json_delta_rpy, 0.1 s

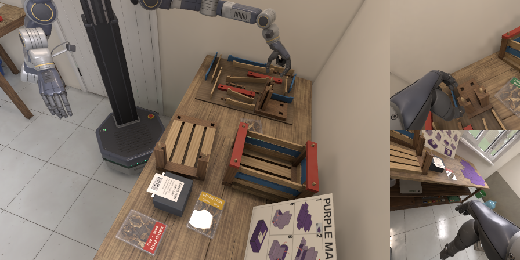R 357 -234 194, 0 0 -100, 100 0 0, 96, tips 15 -12 123, 21 106 124, 4 106 125, -13 107 122, -28 104 102. L 510 665 208, 19 -19 -97, -68 -73 1, 49, tips 15 -15 124, 24 -79 125, 6 -79 126, -10 -40 66, -22 -39 59. Base. Camera 1102 -83 826, -54 31 -78, 43 90 6

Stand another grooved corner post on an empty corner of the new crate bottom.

{"left": {"position": {"x": 0.0, "y": 0.5, "z": -0.9}}}
